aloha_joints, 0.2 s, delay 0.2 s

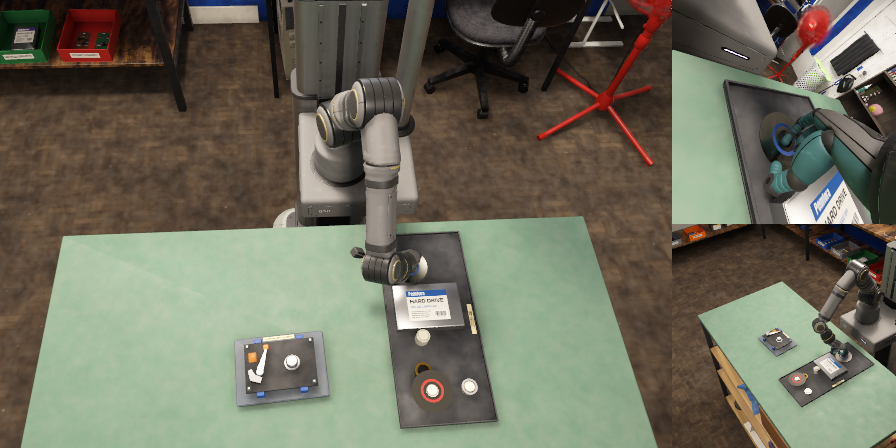R joints -20 27 -13 114 41 67 -146, 356 131 5, 0 0 -100, -60 80 0, 16, tips 13 16 91, 16 52 92, 5 37 55. Torso joints 520. Base. Camera 899 -91 1190, -50 5 -87, 5 100 3
[-0.348, 0.475, -0.231, 1.982, 0.720, 1.177, -2.545, 0.20, 0.013, 0.016, 0.091, 0.016, 0.052, 0.092, 0.005, 0.037, 0.055, 0.520, 0.000, 0.000, 0.000]

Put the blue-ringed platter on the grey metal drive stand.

[-0.355, 0.388, -0.239, 1.976, 0.681, 1.243, -2.478, 0.02, 0.014, 0.018, 0.090, 0.016, 0.048, 0.090, 0.005, 0.037, 0.055, 0.520, 0.000, 0.000, 0.000]
